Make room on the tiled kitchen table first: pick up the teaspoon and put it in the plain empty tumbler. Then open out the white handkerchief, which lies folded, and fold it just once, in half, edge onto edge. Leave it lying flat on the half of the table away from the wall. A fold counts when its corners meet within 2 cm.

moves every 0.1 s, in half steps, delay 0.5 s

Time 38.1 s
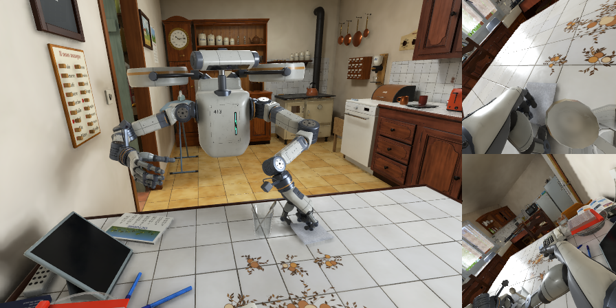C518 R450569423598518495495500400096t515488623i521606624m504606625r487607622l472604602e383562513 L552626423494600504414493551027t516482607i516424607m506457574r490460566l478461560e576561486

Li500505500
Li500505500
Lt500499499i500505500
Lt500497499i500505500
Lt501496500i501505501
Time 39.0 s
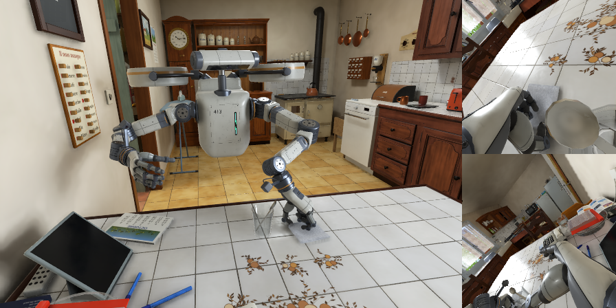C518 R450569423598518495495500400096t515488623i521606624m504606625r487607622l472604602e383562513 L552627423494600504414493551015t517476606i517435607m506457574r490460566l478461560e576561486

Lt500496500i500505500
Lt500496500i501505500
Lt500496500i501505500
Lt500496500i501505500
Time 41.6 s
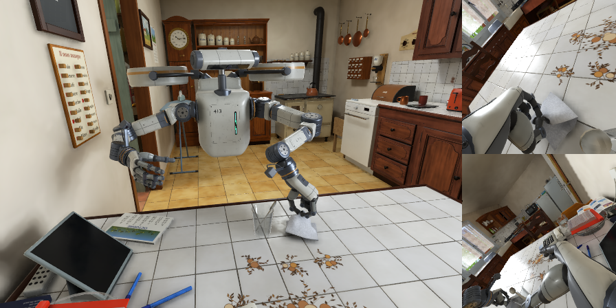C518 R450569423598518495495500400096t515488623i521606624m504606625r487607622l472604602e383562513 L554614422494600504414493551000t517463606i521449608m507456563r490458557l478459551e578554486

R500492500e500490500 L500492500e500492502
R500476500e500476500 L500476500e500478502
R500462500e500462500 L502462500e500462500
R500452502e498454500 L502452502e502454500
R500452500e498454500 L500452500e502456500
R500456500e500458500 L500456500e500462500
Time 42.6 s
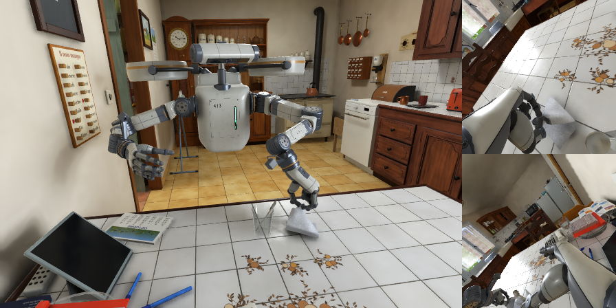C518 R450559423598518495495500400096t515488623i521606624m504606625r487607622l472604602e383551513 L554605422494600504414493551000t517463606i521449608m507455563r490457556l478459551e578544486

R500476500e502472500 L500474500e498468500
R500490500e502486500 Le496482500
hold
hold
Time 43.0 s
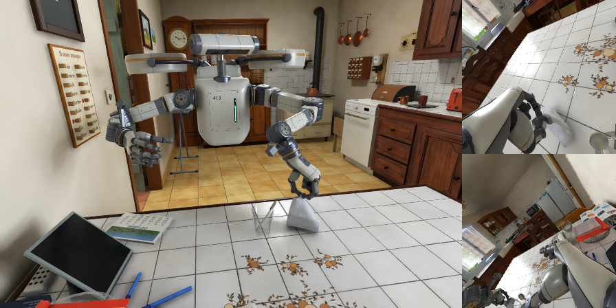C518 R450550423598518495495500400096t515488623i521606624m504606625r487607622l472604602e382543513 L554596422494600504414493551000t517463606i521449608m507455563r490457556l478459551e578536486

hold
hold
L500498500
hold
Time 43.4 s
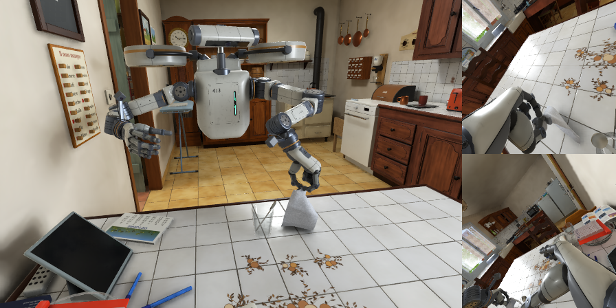C518 R450546423598518495495500400096t515488623i521606624m504606625r487607622l472604602e383539513 L554592422494600504414493551000t517463606i521449608m507455563r490457556l478459551e578532486

hold
hold
hold
Ri499500500m500491500r500498500
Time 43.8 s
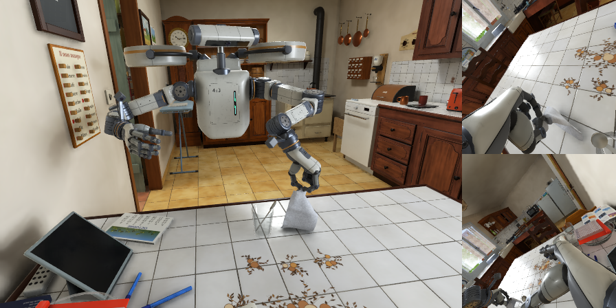C518 R450546423598518495495500400096t515488623i521606624m504606625r487607622l472604602e383539513 L554592422494600504414493551000t517463606i521449608m507455563r490457556l478459551e578532486

Ri497500500m500470494r500475500l501490505
Ri495500500m501448474r501445484l504460505
Rm502451454r502442458l507438483
Ri497500500m502473459r502465448l506450456
Rm501492477r501490464l503479457
Rl500499478
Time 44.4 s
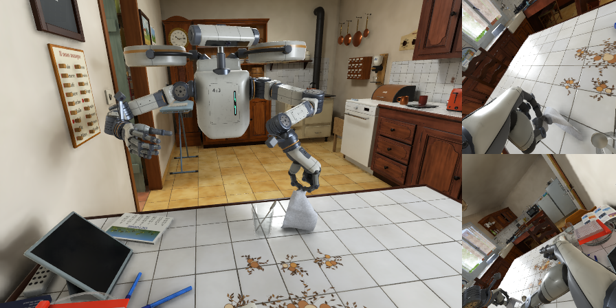C518 R450546423598518495495500400096t515488623i520606624m504592624r487598622l472602604e383539513 L554592422494600504414493551000t517463606i521449608m507455563r490457556l478459551e578532486

Rl500501494
R504500502t500506501i500489501l500501496 L500494500500498500500
R518504506500504496500t500512501i500484501 L500474500498494500500
R536510510498510492500t500515501i500486501e506528512 L498448502498490500500
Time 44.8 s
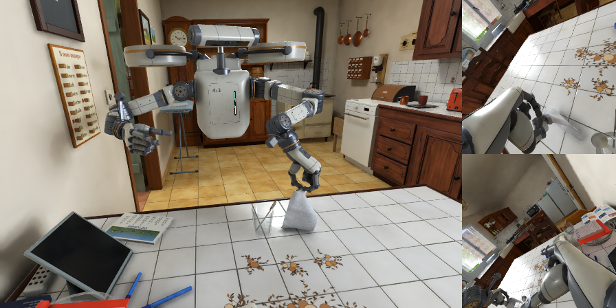C518 R450546423598518495495500400072t515488623i515605624m506544576r490540570l479537568e383539513 L554592422494600504414493551000t517463606i521449608m507455563r490457556l478459551e578532486

R548514514496514490500t500513500i500487500e512544514 L500426502498486500500
R554514516496514488500t500512500i500487500e514542512 L500412502496484500500
R560516518494516488500t500513500i500488500e512532504 L498406502496484498500
R566518518494518486500t500512500i500488500 L498404502496482498500
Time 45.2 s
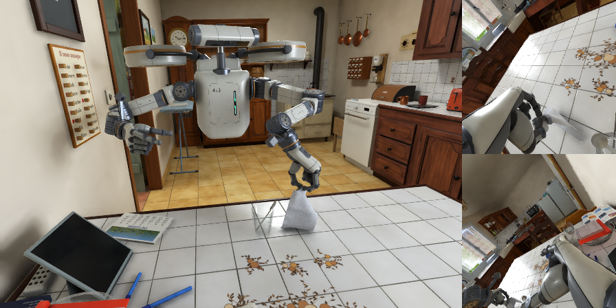C518 R452547423598517494494500400059t515494624i515594625m506544575r490540567l478539560e383539514 L554589422494600503413493550000t517463606i521449608m507455563r490457556l478459551e578531486

R568518520494518484500t500510500i500488500e508504476 L498404502496482500500e488438494
R566516520494518486500t500509500i500493500e514508468 L498406504496482500500e484418498
R566516520494518486500t500509500i500495500e524528466 L494408504496480498500e478414498
R564522520496518486500t500499500e536546468 L488414504496478498500e468420500
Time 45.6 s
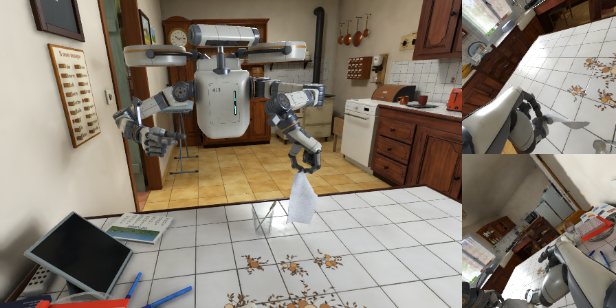C518 R463550426598508483483498402034t515511624i515578625m506544575r490540567l478539560e386548516 L554571422494600500408495540000t517463606i521449608m507455563r490457556l478459551e578523485

R566520520496518486500t501510497i502486496m500500498r500500498l501500499e548560472 L482414506496476498500e462424500
R568520520496518486500t500505500i500498500m500500499r500500499l501500500e558566476 L476418508494474498500e456430500
R568520520496518486500t500503501e570568480 L468422508494472498500e448436502
R566520518496518486500t499498501i499503501m500500501 L464428508494472498500e442442502
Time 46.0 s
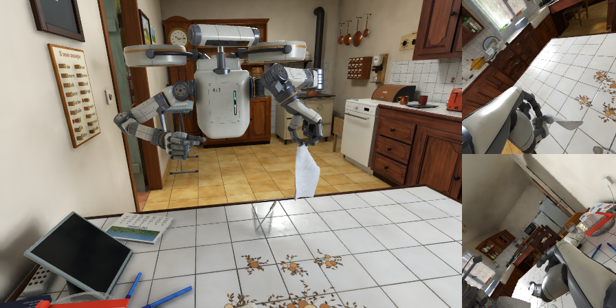C518 R478553430595496469469496405017t515524625i515567626m506543575r490540567l478539560e389551509 L553551423495600496404497526000t517463606i521449608m507455563r490457556l478459551e575508484

R568520518494518486500t499500500i499502500 L460432510494470498500e432444504
R568520518494518488500 L458434510492470498500e424442510
R564518518496516488500t500501500 L456436512492470498500e414444517
R556516516496514488500 L456440510494470500500e408456521
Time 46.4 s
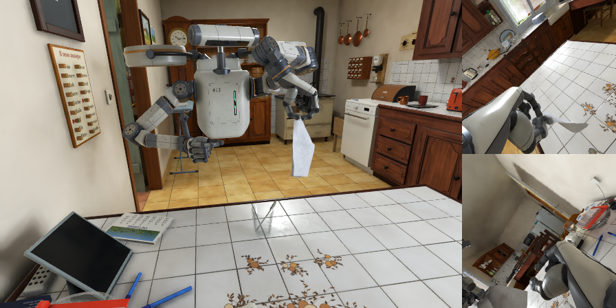C518 R493557434589485457456497410009t516529624i516562625m506544573r490540566l479539559e401565504 L548533424498600491400499507000t517463606i521449608m507455563r490457556l478459551e565492484

R550516514498512490500 L462448508494474500500e410468519
R540512510498510492500 L472460506494482498500e428482514
R522506506 L486478504e462492508
L496494502500498500500e488498502
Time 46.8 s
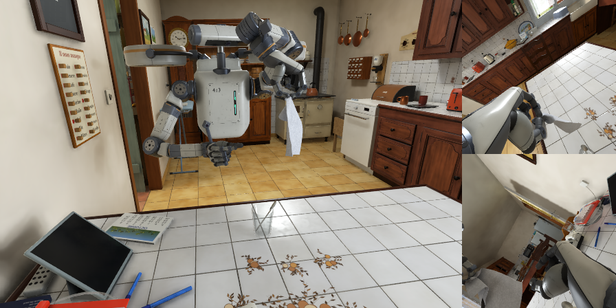C518 R507560437581475447444498417010t515529624i515564625m506544574r490540566l479539560e421579505 L540519427502599486401500485000t517463606i521449608m507455563r490457556l478459551e549480486

hold
R500500500 L500502500
hold
hold
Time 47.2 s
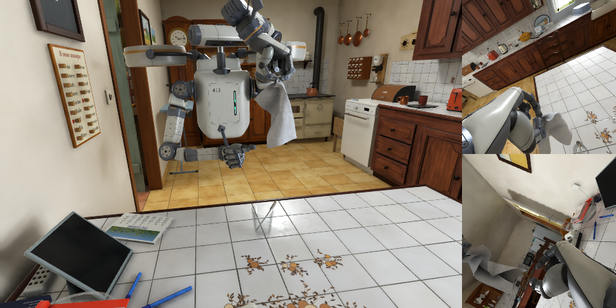C518 R515562439575469441438500421010t515529624i515564625m506544574r490540566l479539560e433584507 L533510428505598483404500471000t517463606i521449608m507455563r490457556l478459551e534475489

hold
hold
hold
hold
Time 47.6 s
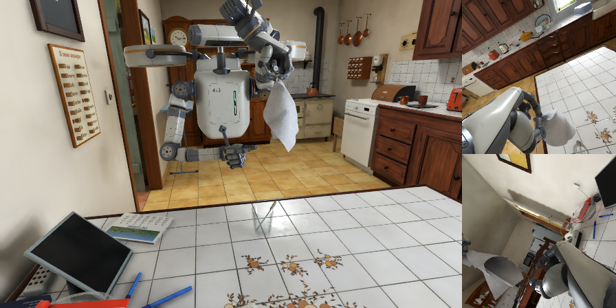C518 R515562439575469441439500421010t515529624i515564625m506544574r490540566l479539560e433584507 L533510428505598483404500471000t517463606i521449608m507455563r490457556l478459551e534475489

hold
hold
hold
hold
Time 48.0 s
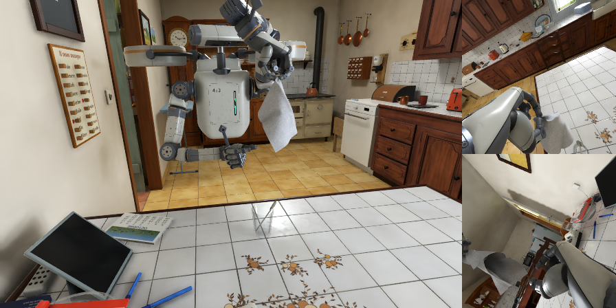C518 R515562439575469442439500421010t515529624i515564625m506544574r490540566l479539560e433584507 L533510428505598483404500471000t517463606i521449608m507455563r490457556l478459551e534475489

hold
hold
hold
hold
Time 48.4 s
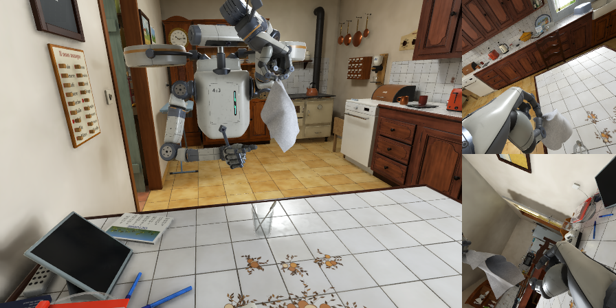C518 R515562439575469442439500421010t515529624i515564625m506544574r490540566l479539560e433584507 L533510428505598483404500471000t517463606i521449608m507455563r490457556l478459551e534475489

hold
hold
hold
hold
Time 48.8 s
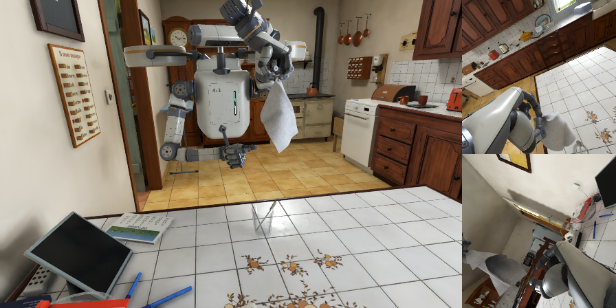C518 R515562439575469442439500421010t515529624i515564625m506544574r490540566l479539560e433584507 L533510428505598483404500471000t517463606i521449608m507455563r490457556l478459551e534475489

hold
hold
hold
hold
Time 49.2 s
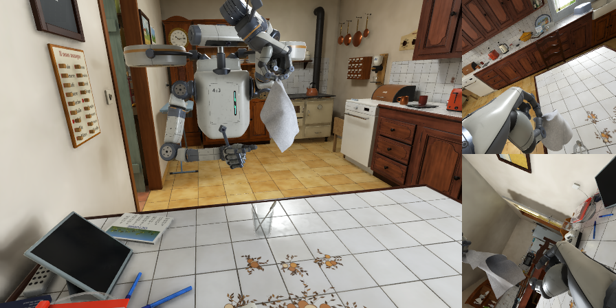C518 R515562439575469442439500421010t515529624i515564625m506544574r490540566l479539560e433584507 L533510428505598483404500471000t517463606i521449608m507455563r490457556l478459551e534475489

hold
hold
hold
hold
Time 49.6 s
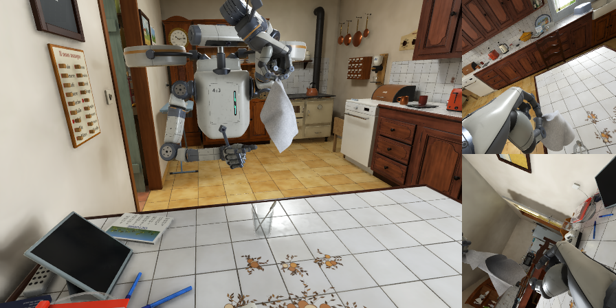C518 R515562439575469442439500421010t515529624i515564625m506544574r490540566l479539560e433584507 L533510428505598483404500471000t517463606i521449608m507455563r490457556l478459551e534475489

hold
hold
hold
hold
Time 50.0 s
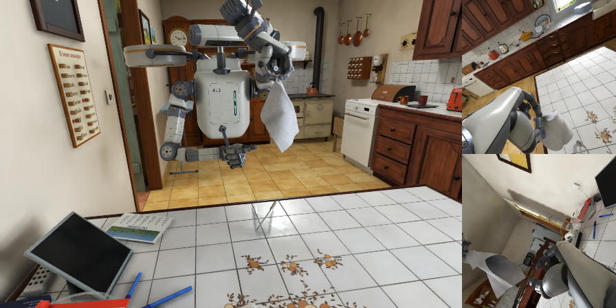C518 R515562439575469442439500421010t515529624i515564625m506544574r490540566l479539560e433584507 L533510428505598483404500471000t517463606i521449608m507455563r490457556l478459551e534475489

hold
hold
hold
hold
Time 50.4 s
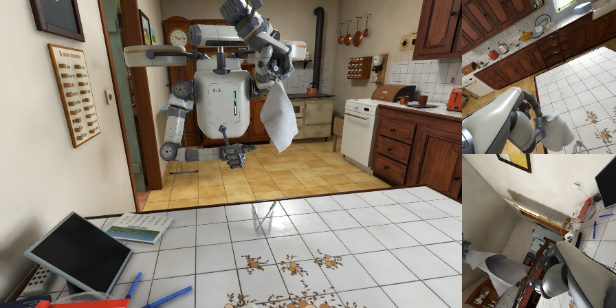C518 R515562439575469442439500421010t515529624i515564625m506544574r490540566l479539560e433584507 L533510428505598483404500471000t517463606i521449608m507455563r490457556l478459551e534475489

hold
R508492502500502500500
R518482506502504500500e516494476
R526476508e511466418
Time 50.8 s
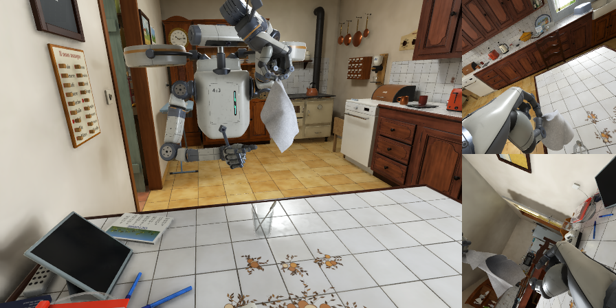C518 R515562439575469442439500421010t515529624i515564625m506544574r490540566l479539560e433584507 L533510428505598483404500471000t517463606i521449608m507455563r490457556l478459551e534475489

R524478504504506504500e513436372
R530472498506510508500e541414364
R542466498506512508500e565414390
R542470490e560442438
R530482482e536474476
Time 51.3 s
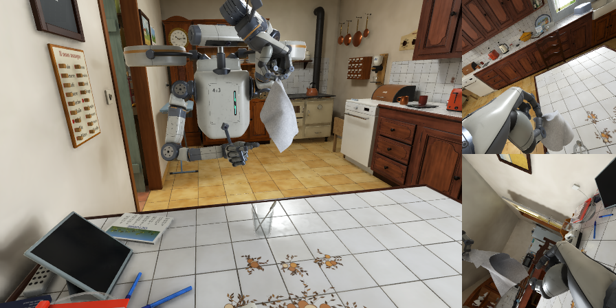C518 R519559441574470440437501422010t515529624i515564625m506544574r490540566l479539560e435581499 L533510428505598483404500471000t517463606i521449608m507455563r490457556l478459551e534475489

R520488482
R516492486500500502500
hold
R502498498500500500500
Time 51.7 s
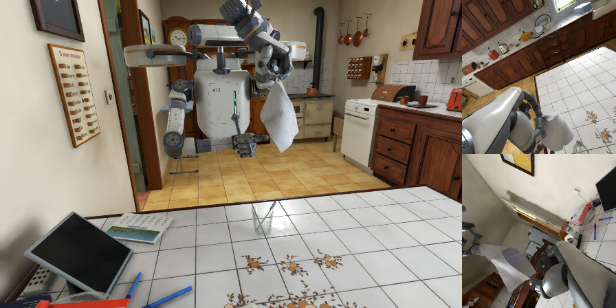C518 R526553440571475434432500427010t515529624i515564625m506544574r490540566l479539560e446565477 L533510428505598483404500471000t517463606i521449608m507455563r490457556l478459551e534475489

hold
hold
hold
Rt500505500i500496500
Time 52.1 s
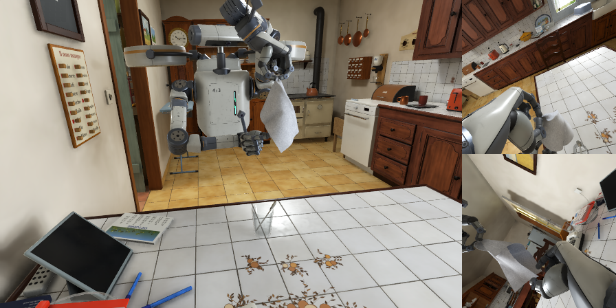C518 R530552437571476434432500427010t515529624i515564625m506544574r490540566l479539560e449563475 L533510428505598483404500471000t517463606i521449608m507455563r490457556l478459551e534475489

hold
Rt500505500i500496500
Rt500505500i500496500
Rt500504500i501496500
Rt500505500i501495500
Rt500505500i501496500
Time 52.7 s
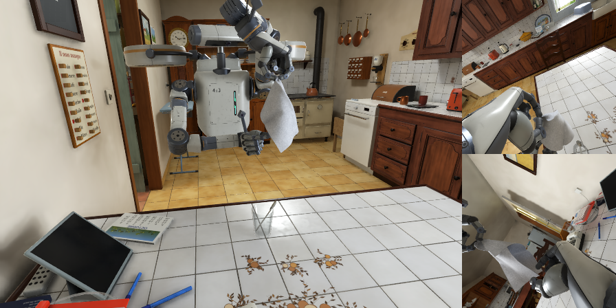C518 R530551436571476434432500427005t515533624i515561625m506544574r490540566l479539560e449563475 L533510428505598483404500471000t517463606i521449608m507455563r490457556l478459551e534475489

Rt500505500i500495500
R496498500500498502500t500501500i500497500 L504500498498500500500
R486496498502492508500t501507498i501493498m500500499l500500499e474476482 L514504496494506502500
R476494496502486514500t501512496i502489496m500500497r500500497l500500497e454456468 L524508494488512504500e552482516
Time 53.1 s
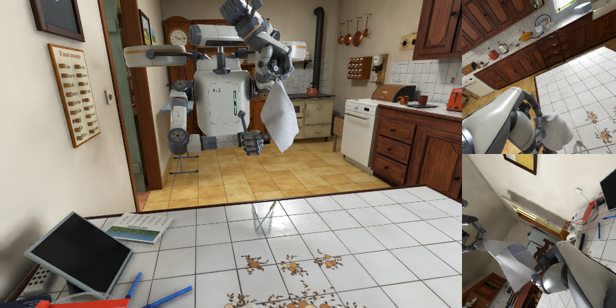C518 R530551437571476434432500427000t515538624i516556625m506544574r490540566l479539560e449563475 L533510428505598483404500471000t517463606i521449608m507455563r490457556l478459551e534475489

R470488494502484516500t501514495i502487495e442444466 L528510494484514504500e564480522
R468486494502482518500m500500497r500500497l501500497e436438472 L530512494484516504500e562482524
R466482492502480520500m500500497r500500497e432432476 L530516494482518504500e566490524
R464478490504478522500m500500497l501501498e428424482 L532520494480520504500e574500524
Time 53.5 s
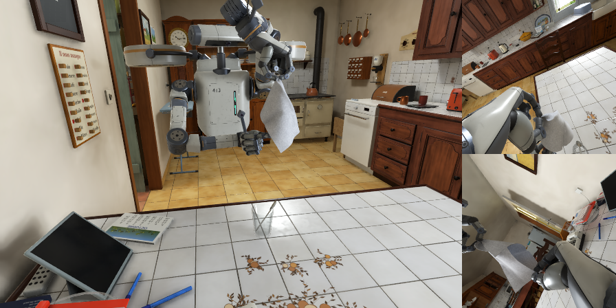C518 R529551436573478436434499425000t515540625i516553626m506544574r490540566l479539559e447561474 L535511428504598481404499472000t517463606i521449608m507455563r490457556l478459551e536474490

R468474490504478522500m500500497r500500497l500501498e426416490 L532524494480520504500e572502526
R470470488502476524500m500500497l500500498e428410500 L530528494480520504500e568504528
R470468488502476524500m500500497r500501497l500500498e430406510 L526532496480522504500e572516526
R472466486504474524500m500500497l500501498e434402520 L524534496478522506500e576526524
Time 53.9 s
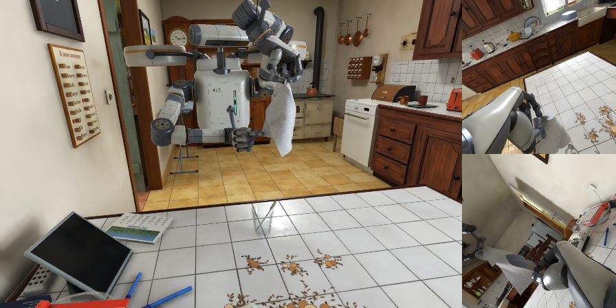C518 R522549435584490446446492417000t515541625i516553626m506544570r490540562l479540556e433548467 L541513426498595469401493485000t517463606i521449608m507455563r490457556l478459551e550471495

R476462484504474526500m500500497r500501498l500501498e442398528 L524538496478522506500e572532524
R480458484504474528500m500501498r500501499e454396534 L520540496478522504500e570540524
R484456484504474526500r500501499l500501499e468400538 L516544498478524504500e568550520
R488454482504472526500m500501499r500501499e480404540 L512544498476524506500e568556522
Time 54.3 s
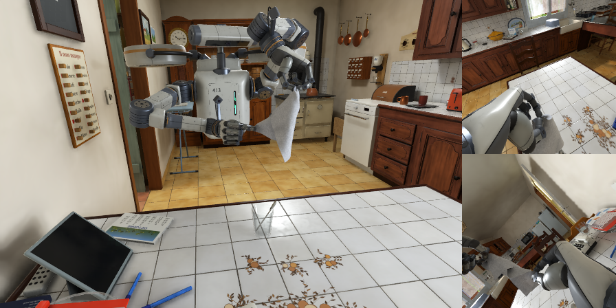C518 R515543434592506462463486408000t515541625i516553626m506544566r490540559l478540553e417529467 L547519424489589455401489502000t517463606i521449608m507455563r490457556l478459551e566472501

R494456482504472526500r500501499e496410536 L508544500476522506500e560560520
R500454480502474526500r500502499e512414532 L502544500478522504500e552564518
R504454480502474526500e526420526 L498544500478524504500e546568518
R508456482504474526500 L494542500478522506500e540566520
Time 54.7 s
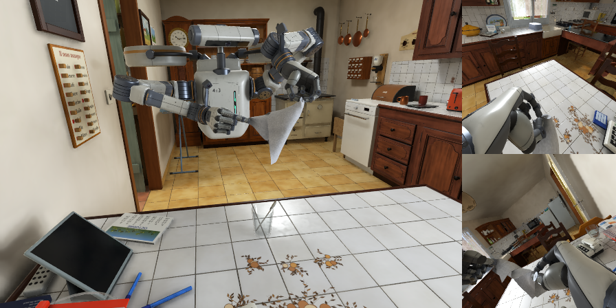C518 R511535431595526481485484402000t515541625i516553626m506545563r490541557l478541551e407507474 L551527422477579443403487521000t517463606i521449608m507455563r490457556l478459551e582481506

R512460482504474526500 L490540500478522506500e532562518
R516464482502476524500 L486536500478522504500e528562518
R520468482502478522500e538482488 L484534502480520504500e520556516
R522472484504478522500e538496482 L482530502480518504500e516550514
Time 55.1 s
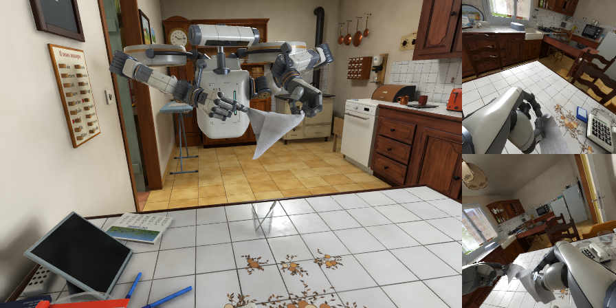C518 R510526427590543501508485401000t515541625i516553626m506545563r490543556l478542551e409489481 L551536422463567436409489540000t517463606i521449608m507455563r490457556l478459551e593495510

R520476484504480522500e540502476 L480526500482518504500e510544510
R522476484502482518500e540506474 L480524500484516504500
R522480486502484516500e540510474 L482520500484514504500
R518486490502486514500e538512478 L482516500486512502500e504532506
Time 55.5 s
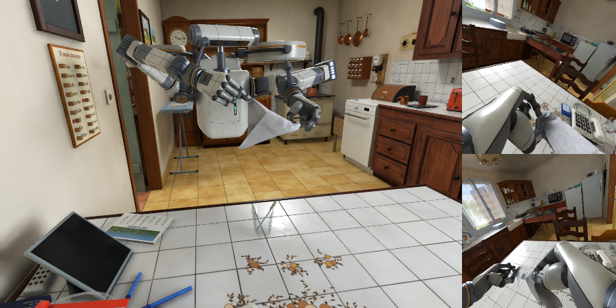C518 R513518424579559518528491405000t515541625i516553626m506545563r490543556l478542551e417481481 L548544422450555433417493555000t517463606i521449608m507455563r490457556l478459551e599508513

R510494494
R502498498500498502500 L498502500498502500500
hold
hold
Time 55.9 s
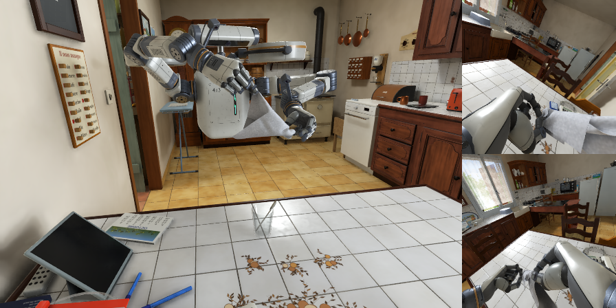C518 R517513421566569530542498409000t515541625i516553626m506545563r490543556l478542551e426482476 L543548422441544433424498566000t517463606i521449608m507455563r490457556l478459551e601516515

hold
R500500500
hold
hold
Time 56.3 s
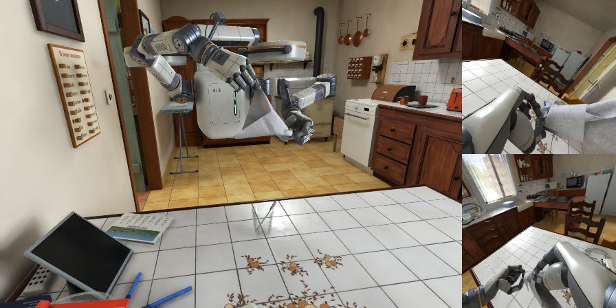C518 R518513420563571532546500411000t515541625i516553626m506545563r490543556l478542551e429483474 L541549422439542433426500568000t517463606i521449608m507455563r490457556l478459551e601519515

hold
hold
hold
hold
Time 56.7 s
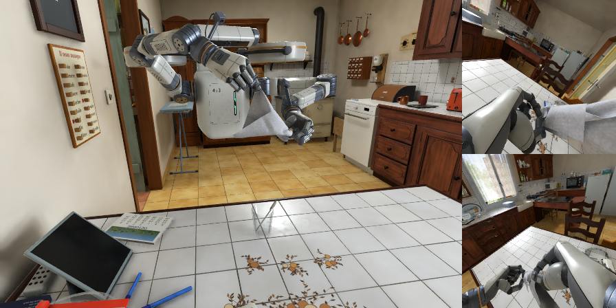C518 R518513420563571532546500411000t515541625i516553626m506545563r490543556l478542551e429483474 L542549422439542433426500568000t517463606i521449608m507455563r490457556l478459551e601519515

hold
hold
Lt501498498i499502497m500501503r500501502l500501501
Lt500506500i498491499m500502507r500501503l501502505
Lt500511501i497482500m500501507r500502508l501503506
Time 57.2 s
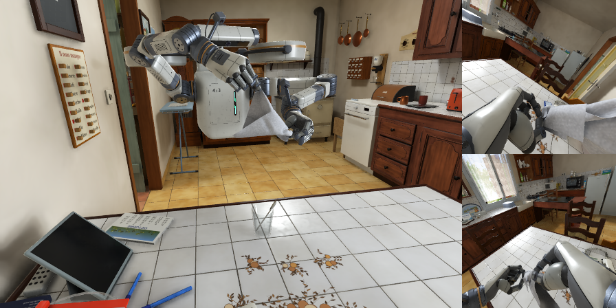C518 R518513420563571532545500411000t515541625i516553626m506545563r490543556l478542551e429483474 L542549422439542433426500568000t517463606i521449608m507455563r490457556l478459551e601519515

Lt500511501i498483501m500500505r500502507l501501506
Lt500507500m500500505
Li499497500r500500502l500499503
Lr500500502
hold
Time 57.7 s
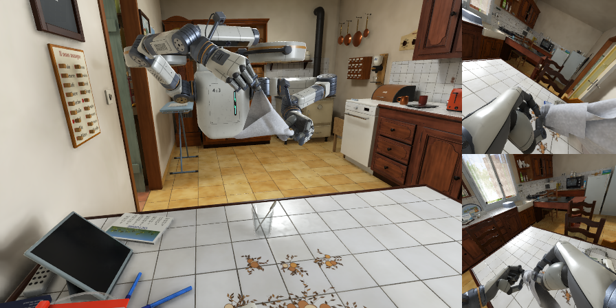C518 R518513420563571532545500411000t515541625i516553626m506545563r490543556l478542551e429483474 L541549422439542433426500568005t517468606i519440607m507457569r490458560l479461555e601519515

Re494512492
Re488526486
Re488532484 L500500500
Re490532484
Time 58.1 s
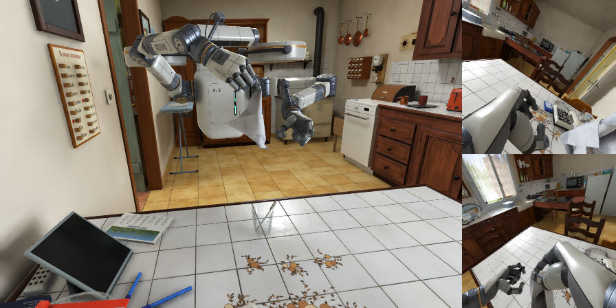C518 R518513420563571532545500411000t515541625i516553626m506545563r490543556l478542551e429483474 L541549422439542433426500568016t517475606i517431608m507457574r490459565l478461560e601519515

Re492532484
Re494534484
Re496536484
Re498534486
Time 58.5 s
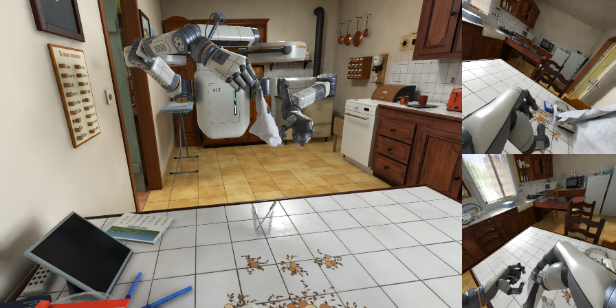C518 R518513420563571532546500411000t515541625i516553626m506545563r490543556l478542551e427487472 L541549422439542433426500568016t517475606i517431608m507457574r490460566l478461560e601519515

Re500536486
Re504538484
Re504538486
R498500500500508500500 L504500508498498500500
